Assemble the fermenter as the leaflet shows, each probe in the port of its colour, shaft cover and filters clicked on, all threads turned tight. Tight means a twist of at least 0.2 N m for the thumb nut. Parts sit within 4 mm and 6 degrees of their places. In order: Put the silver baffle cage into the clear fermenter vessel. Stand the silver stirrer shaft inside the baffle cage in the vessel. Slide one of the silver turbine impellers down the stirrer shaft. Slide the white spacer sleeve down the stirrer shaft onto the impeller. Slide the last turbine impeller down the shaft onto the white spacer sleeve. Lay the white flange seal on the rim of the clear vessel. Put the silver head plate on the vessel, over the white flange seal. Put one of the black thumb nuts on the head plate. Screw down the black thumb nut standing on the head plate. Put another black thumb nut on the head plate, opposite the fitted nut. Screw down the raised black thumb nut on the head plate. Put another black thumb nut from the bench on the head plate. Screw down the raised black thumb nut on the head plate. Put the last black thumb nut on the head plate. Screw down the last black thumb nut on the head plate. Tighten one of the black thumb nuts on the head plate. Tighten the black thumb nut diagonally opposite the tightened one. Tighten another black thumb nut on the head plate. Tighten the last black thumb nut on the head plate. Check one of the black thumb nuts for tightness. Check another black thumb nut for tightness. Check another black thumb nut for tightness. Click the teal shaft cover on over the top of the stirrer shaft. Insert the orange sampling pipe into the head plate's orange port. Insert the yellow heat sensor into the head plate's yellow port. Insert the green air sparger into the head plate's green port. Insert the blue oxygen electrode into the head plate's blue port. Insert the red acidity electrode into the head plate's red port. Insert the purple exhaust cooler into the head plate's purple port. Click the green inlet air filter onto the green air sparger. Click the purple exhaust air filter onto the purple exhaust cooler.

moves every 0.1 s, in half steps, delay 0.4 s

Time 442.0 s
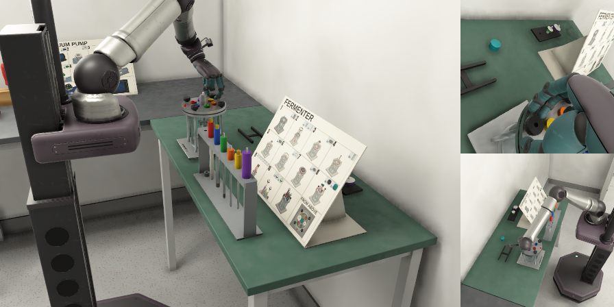C526 R483630649500600500579500438033t515523625i524570626m506570625r490541565l478539559e461535587

R497466497
R498468496
R498478496
hold
hold
R498496499
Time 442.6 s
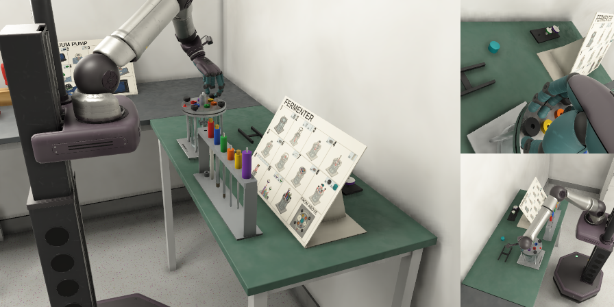C526 R483627649500600500579500438033t515523625i524570626m506570625r490540566l479539559e460533586

hold
hold
R489496494500480500500
R480492489500458500500
R472490487500440500500
R469490485500430500500
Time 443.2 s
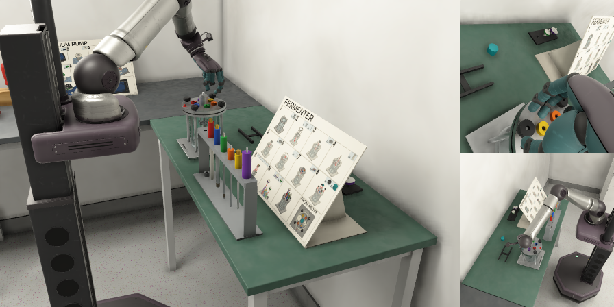C526 R483624649500600500579500438033t515523625i524570626m506570625r490540566l479539559e459532585

R466490485500426500500
R466490485500424500500
R464488484500424500500
R463488485500424500500
R464488484500424500500
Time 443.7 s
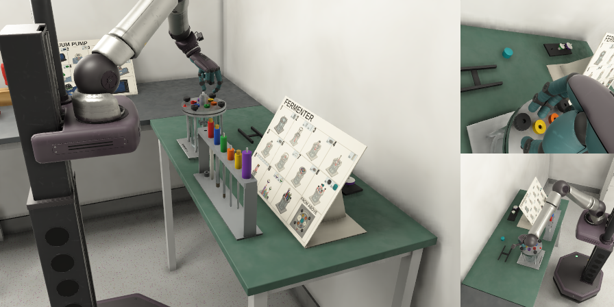C526 R479623648500600500592500460033t515523625i524570626m506570625r490540566l479539559e459526580

R465490486500424500500
R466490485500424500500
R464490484502424501500
R464490484502424501500
R464488484502422501500
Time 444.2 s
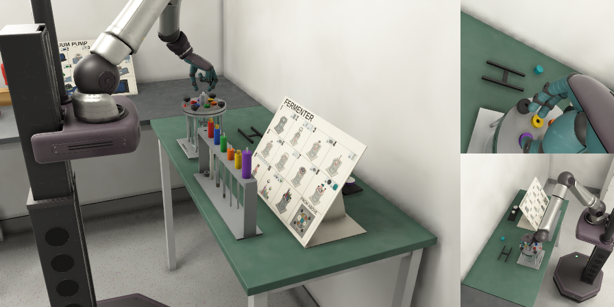C526 R473621646500600499599500510033t515523625i524570626m506570625r490540566l479539559e458517570

R466490485501422498500
R466490485501424498500
R466494485502424501500
R466500485502426501500
R472514487502438501500
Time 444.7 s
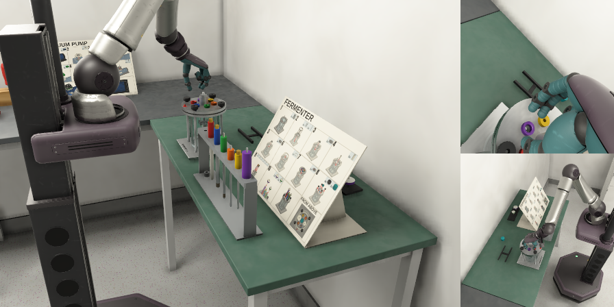C526 R467620643500600499582501558032t515523625i524570626m506570625r490540566l479539559e459511558

R478526489502454501500
R487524494
hold
hold
R498500496500498500500
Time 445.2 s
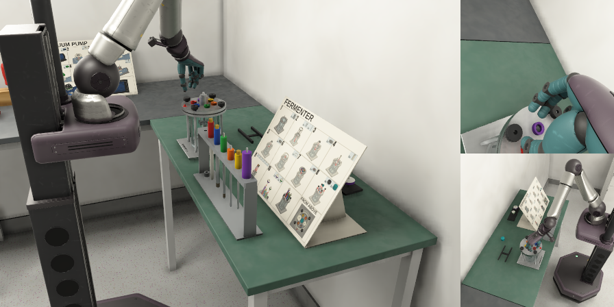C526 R461620641500600500544500590032t515523625i524570626m506570625r490540566l479539559e461509549

hold
hold
hold
R498512496
R498526496
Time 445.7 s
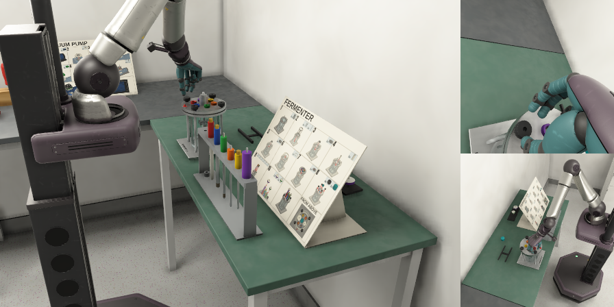C526 R459623640500600500533500594032t515523625i524570626m506570625r490540566l479539559e464511549

R498534496
R497532497
R497522497
R497512497503502500500
hold
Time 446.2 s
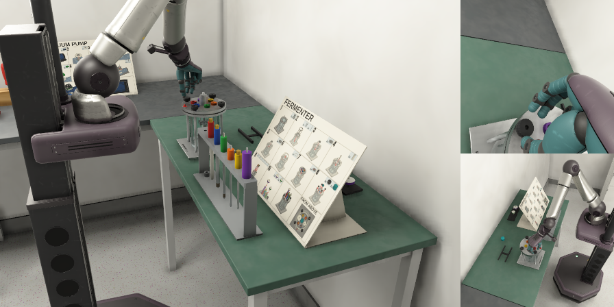C526 R459625640500600500533500594032t515523625i524570626m506570625r490540566l479539559e464511550

Rt500506500i500494500m500496500
R500498497500500500500
Ri500494500m500496500
Ri500494500m500496500
Rt500500499i500494500m500496501
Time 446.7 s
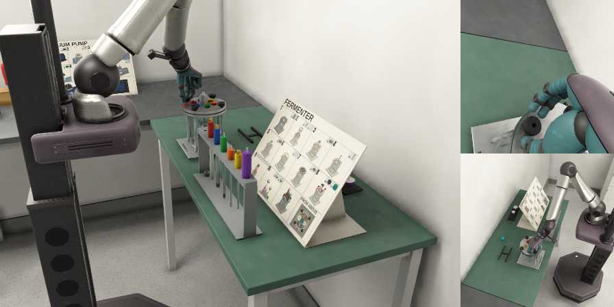C526 R459629640500600500533500594032t515523625i524570626m506570625r490540566l479539559e468515552

Ri500498499m500496500
Rm500495500
R498500496t500502500i499496499m500499499
Rt501516496i498489497m500493497r500500498l500500499
Rt503527491i497484495m499488494r500500497l500500497
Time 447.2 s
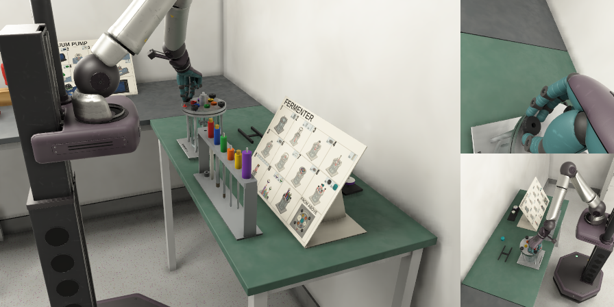C526 R459629640500600500533500594021t515527624i524562626m506564626r490540566l479539559e467515552

Rt503529489i497483494m499486494
Rt503529489r500500497l501501497
Ri497482494m500487494r500500497
Rt503530488i496482493l501501498
R500500497m500486493r500500497l500500498
Rt503534485i496480491m499484492l500500498
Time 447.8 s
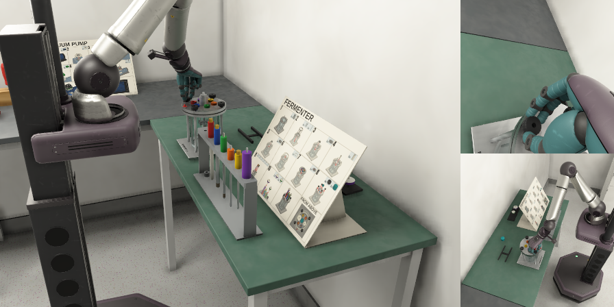C526 R459629640500600500533500594017t515529624i524561626m506561625r490540563l479539557e468515552

Rt504536484i497479491m499483492r500501497l500500498
Rl500501498
Rr500501498
hold
hold
R500500497500520500500t504536483r500501499l500501499
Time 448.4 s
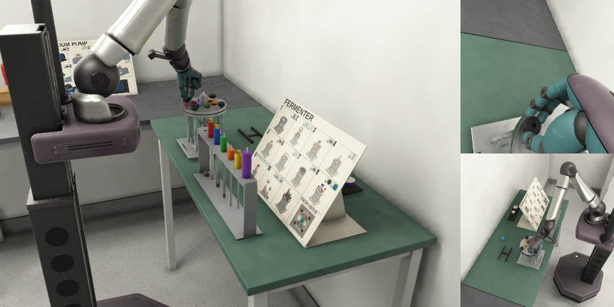C526 R459629640500600500533500594016t515529624i526559626m506561625r490540559l479541553e468515552

R500500497500538500500
R500500497500554500500
R500500497500558500500m499482491r499502499
R500500497498546499500
hold
R500500497t510536484
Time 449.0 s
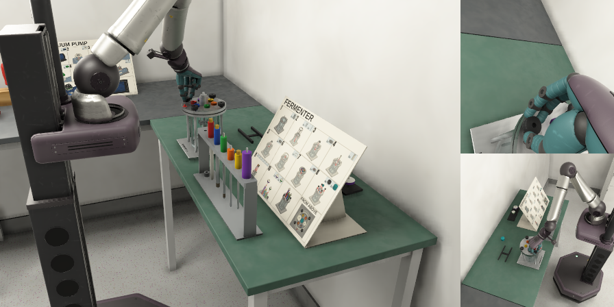C526 R459629640500600500543500590016t514530624i527559625m507562625r490542556l478542551e467515553

hold
Rt512536483m497481490
hold
R501500496500504500500t513536483
R501500496500520500500
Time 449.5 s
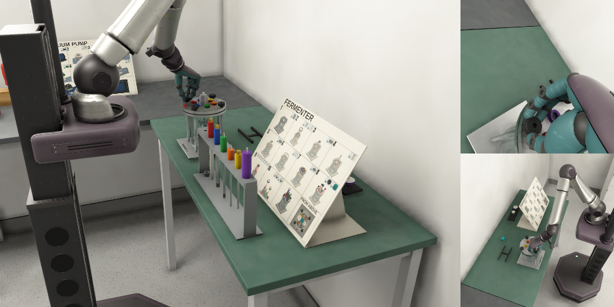C526 R459629640500600500563500578015t510530623i526557625m508562625r490543556l478542551e465515557

R501500496500538500500t514536483
R500500497500554500500
R500500497500562500500
R501500496500566500500t517536483i493482492m497480490
R501500496500564500500
R502500494498548499500t520536483
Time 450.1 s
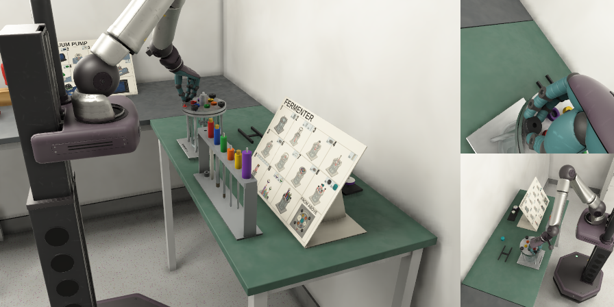C526 R459629640500600500571500570015t510530623i527557625m508563625r490543556l478542551e465515559

Rt521537482m503482491
R502500491
hold
Ri500477490m501485492
hold
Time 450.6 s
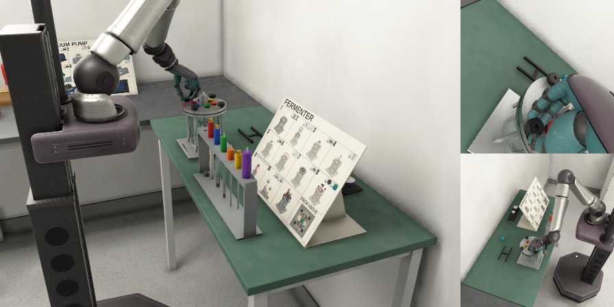C526 R459629641500600501592500539015t508530623i521559626m501561625r490543556l478542551e461517567

R497498500500500500500i496476489m499488494
Rt512537482i487476488m499491496
hold
Ri490473487m500494497
Rt511532486i495477490m500495498
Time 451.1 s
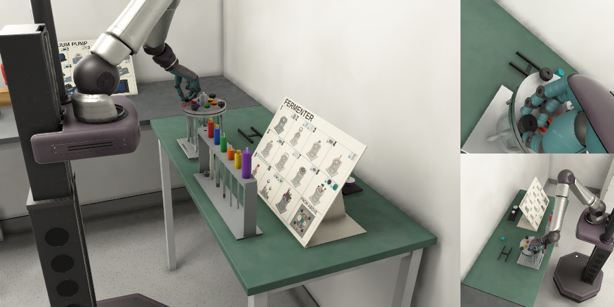C526 R460629639501600499594500535013t516530624i532559625m506556622r490543556l478542551e461517568

Rt505514496i498490497m500498499
Rt500499500i500501500m500501500
Rt500497500i499503500m500503500
Rt501496500i500505500m500505500
Rt501493500i499511499m500513502r500498504l501498502
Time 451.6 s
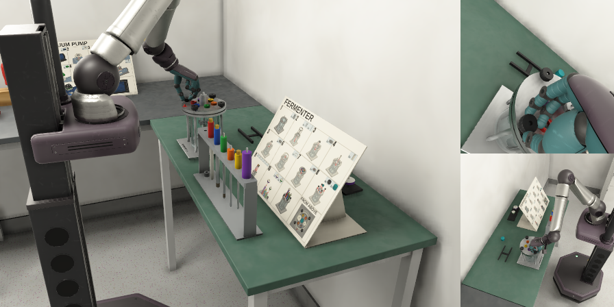C526 R460629639501600499593500536013t516530624i528561626m505554622r490543556l478542551e461517568

Rt501493500i498508499m501515502r500499503l500499502
Rt500497500i498504499m501512502r500498507l500499504
Rt500501500i498499500m501504501r500500504l500499503
Rr500500504l501498505
Rt500502500m500498500r500500502
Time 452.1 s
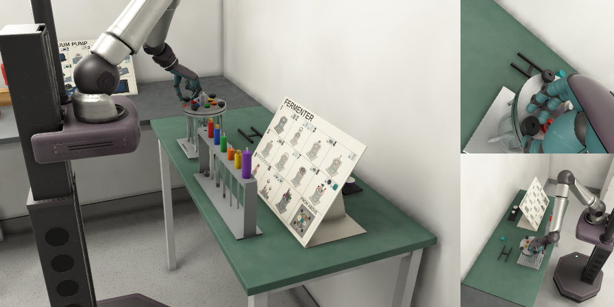C526 R459629640501600499593500536029t515523624i526570626m505564624r490542558l478541552e461518568

Rr500500502l501499503
Rr500500502
Rl500500502
Rr500499501l500500501
hold
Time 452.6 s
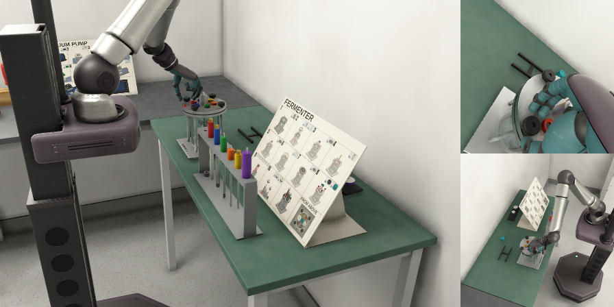C526 R459629640501600500593500536033t516523624i524570626m506570625r490541564l479539558e461517568

R498488499
R497476500502502501500
R497468500
R497468500
R498476499500500500500
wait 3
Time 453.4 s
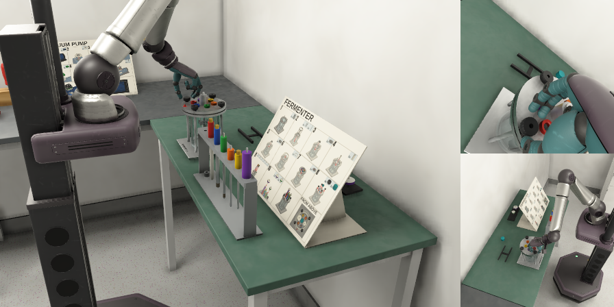C526 R459627640500600500594500535033t516523624i524570626m506570625r490540566l478539559e460516567

hold
Ri500501500
Rt499494502i499508502m499493497
Rt499482502i496521502m499482482
Rt499473500i494527499m499474464
Rt500472497i493526496m501482456
Rm501494473
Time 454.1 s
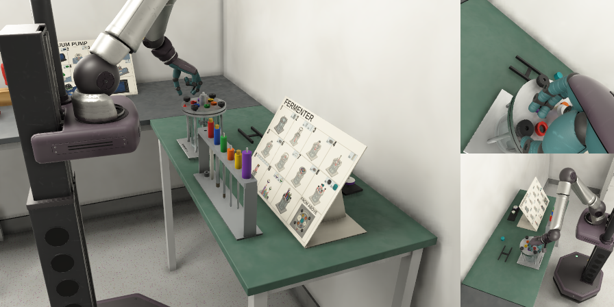C526 R459624640500600500594500535033t516523624i524571626m506570625r490540566l478539559e460515565

Rm501500486
Rm500500495
hold
hold
hold
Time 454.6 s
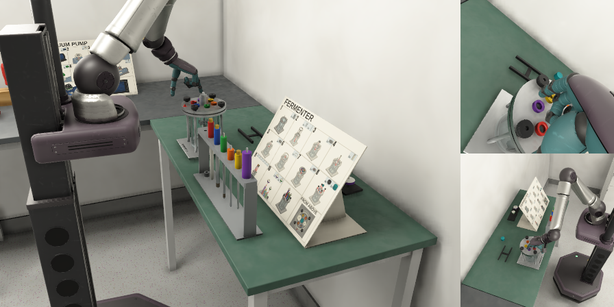C526 R459624640500600500594500535068t515491624i516604624m506544579r490540566l478539559e460515565

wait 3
R497474497t500514502i499492502
R500450497t500517502i499488502
R507414498t500516501i500488501
R521394497t500511500i500488500
R552398496t500511500i500489500
R585422495500502500500t500507500i500488500
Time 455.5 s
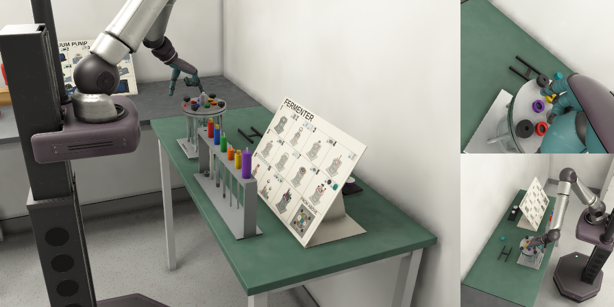C526 R459623640500600500594500535069t515491623i515604624m506544574r490540566l478539559e459515565

R612468493t500506500i500489500
R626508495i500496500
R632538494500502500500i500497500
R632554494t500502500
R630562493501504498500i500495500
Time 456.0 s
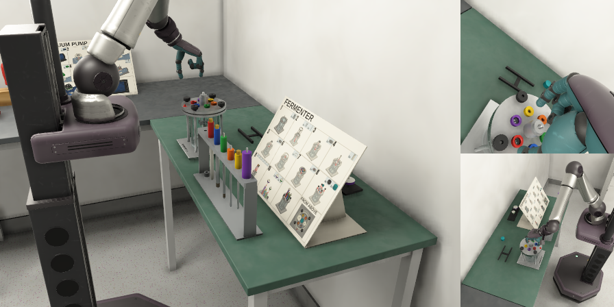C526 R465607640500600500594500535036t515512625i515583626m506544574r490540566l478539559e456507555

R631564491t501510498i501488498m500500498r500500498l500501498
R630566493t500501500i500500499m501500500r500500501l501500500
R630566493501502498500i500503500m500500501r500500501
R630566493501502498500
R630566493501504498500
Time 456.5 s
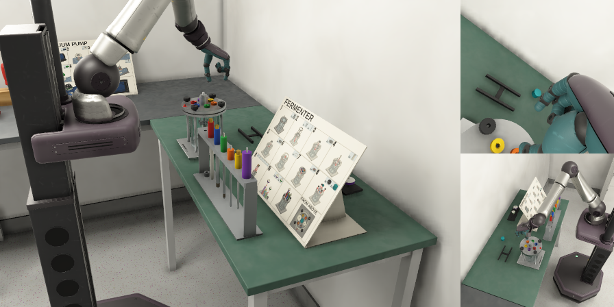C526 R490612640500600499594501533029t515516625i515576626m506544574r490540566l478539559e466514553

R630564493i500501500
R630564493
R628568492501502498500
R624572494501502498500
R614586493
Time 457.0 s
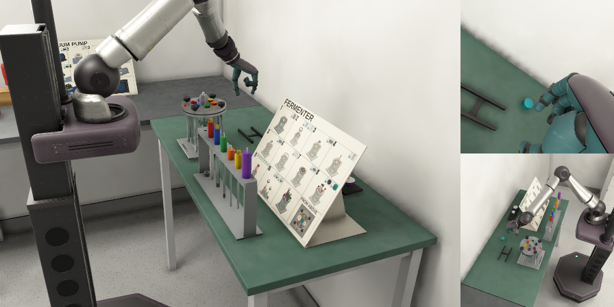C526 R516625640500600500595500532027t515517625i515576625m506544574r490540566l479539559e477526554

R599598493501504498500
R572610494
R549612497
R525596498
R511574499
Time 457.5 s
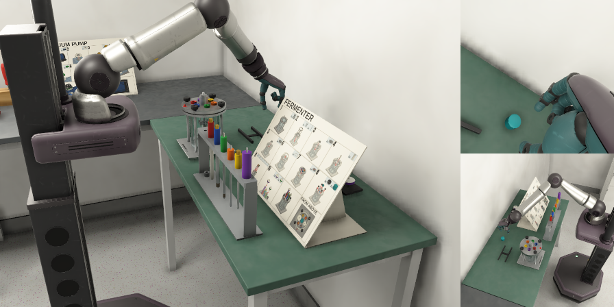C526 R541639639500600500595500530028t515517625i515576625m506544575r490540566l479539559e487542556

R503544497
R500522497
hold
hold
hold
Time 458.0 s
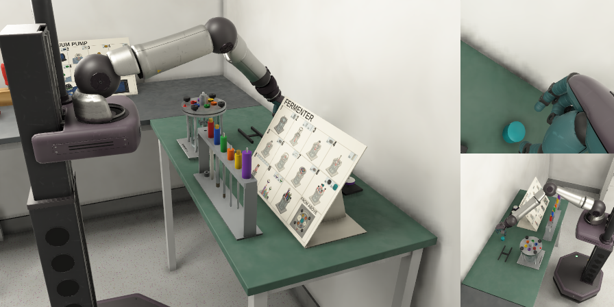C526 R551659639500600500596500529028t515517625i515576625m506544575r490540566l479539559e491559561

hold
R498514499
R498530496
R498542496
R500544497t500506500i500496500
R497542497
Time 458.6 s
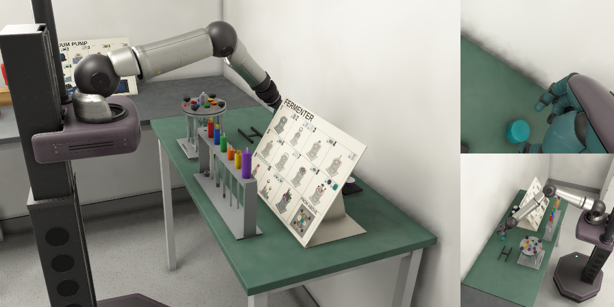C526 R551662639500600500596500529028t515517625i515576625m506544575r490540566l479539559e491561562

R498536499i500496500
R500524497500500500500t500505500i499496500
Rt500505500i499496500
Rt500505500i500496500
R497500497t500505500i500495500
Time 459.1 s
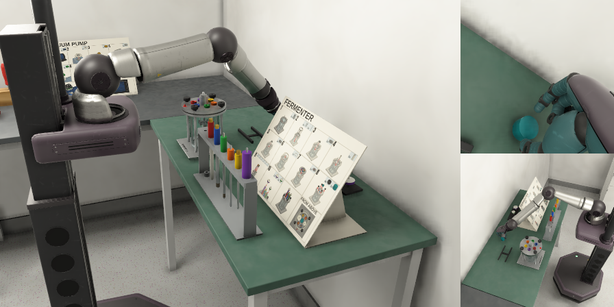C526 R551669639500600500596500529023t515521625i515574625m506544574r490540566l479539559e492566563

Rt501507498i501493499
Rt502521493i503479494m500500497r500500497l500501498
Rt504534486i506467486l500500497
Rt504537483i506463483m500500497r500500497
R500494497t504537483i507462483m500500497r500500497l501500497
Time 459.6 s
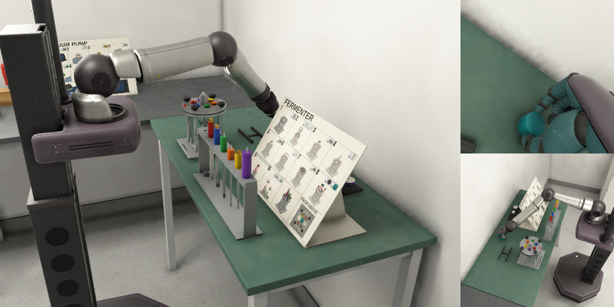C526 R551672639500600500596500529015t515527625i515570626m506544574r490540566l479539559e492568564

R500476497i507463483m500500497r500500497
R500452497m500500497r500500497l501501498
R497430497m500500497r500501497l500500498
R494416498
R488410498m500500497r500501497l500500498
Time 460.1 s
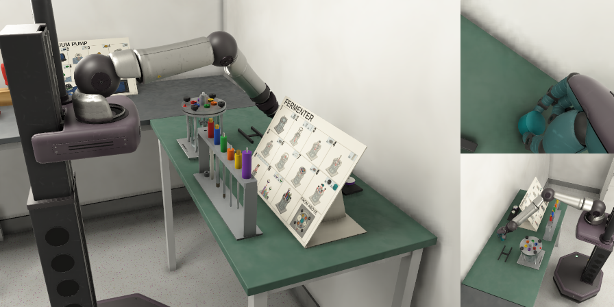C526 R551672639500600500596500529012t515529624i516569625m506544570r490540562l479539556e492568564

R483408496
R474410497m500500497r500501498l500501499
R464412494
R445410494
R425408493m500501499r499501499l500501499
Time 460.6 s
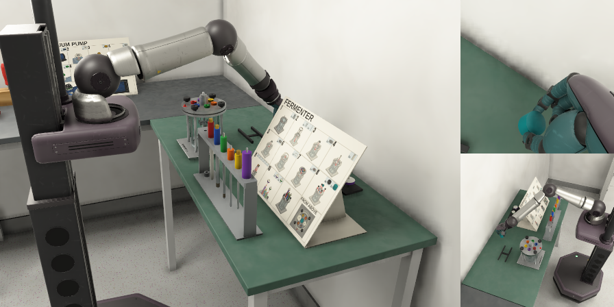C526 R551659639500600500596500529012t515529624i515569625m506544566r490541558l479540553e491560561

R403412492
R385418488
R372426488499500502500
R365432488
R361436487
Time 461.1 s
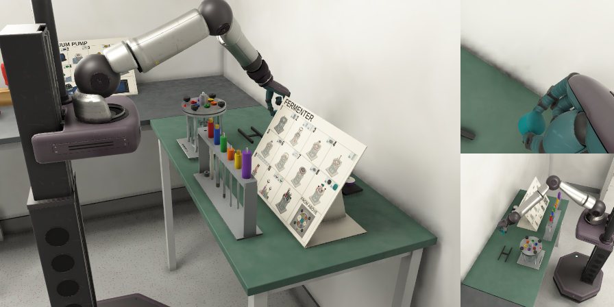C526 R541642638500600500596499529012t515529624i515569625m506544563r490542556l478541551e488545557

R360438488
R358440487
R358440487
R358440487
R360440488
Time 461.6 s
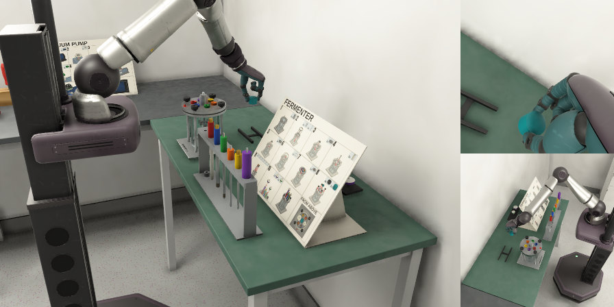C526 R517628636500600500596500529013t515529624i515569625m506545563r489543556l478541551e479527553

R364444489
R374456490
R407482491
R440506494
R470516496
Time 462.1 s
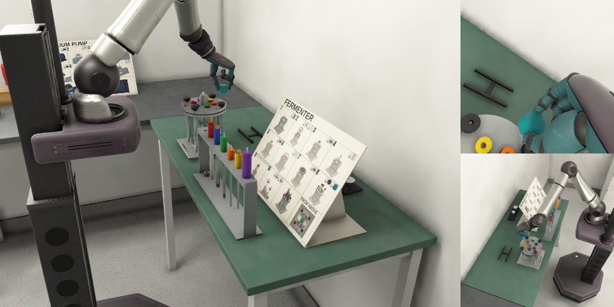C526 R490616634500600500596500529013t515529624i515569625m506545563r489543556l478541551e467514551

hold
hold
hold
hold
hold
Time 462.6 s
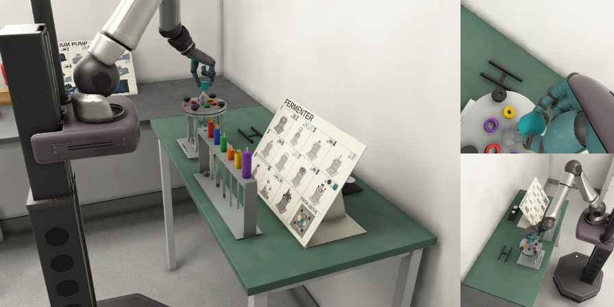C526 R475614633500600500596500529013t515529624i515569625m506545563r489543556l478541551e460509552

R497508495501500498500t505536484
R494518495503500497500
R492526494
R494526495
R495524496
R498520496
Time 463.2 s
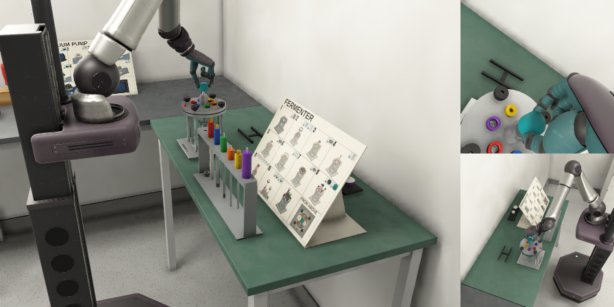C526 R475615633500600500596500529013t515529624i515569625m506545563r489543556l478541551e460509553

R500518497
R500518497
R500516497
R500520497
hold
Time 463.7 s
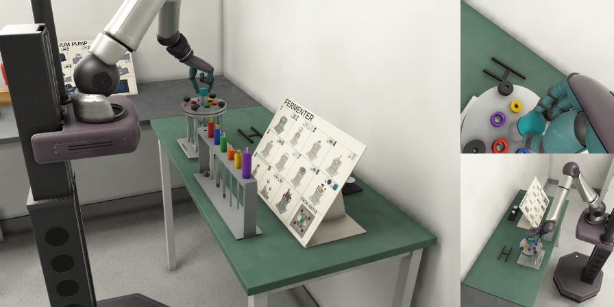C526 R474620633501600501596499529013t515529624i515569625m506545563r489543556l478541551e461511555

hold
Rt504537483
hold
hold
R498512496t502520493i503480494
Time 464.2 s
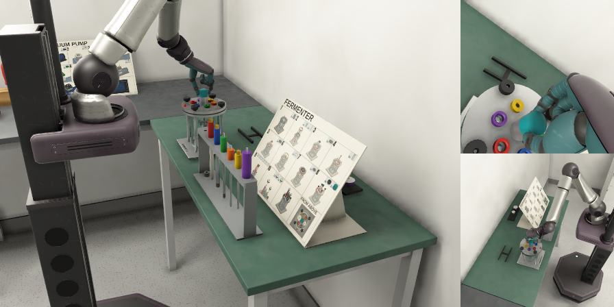C526 R475621633502600501596498529013t515529624i515568625m506545563r489543556l478541551e462512557

R498508496t501500500i500499500
R498504496t500498500i500502500
R498494496t500496500i500504500
R498470496t500490500i500507500m500499503r500499502l500499501
R498446496t500490500i500507500m500499506r501497503l501497503
R498436496t500495500i500502500r500498506l501498505
R500440497i500498500m500500506r500499504l501499503
R498458499m500500506r500500503l500500502
R498476499t500501500r500500502l500500502
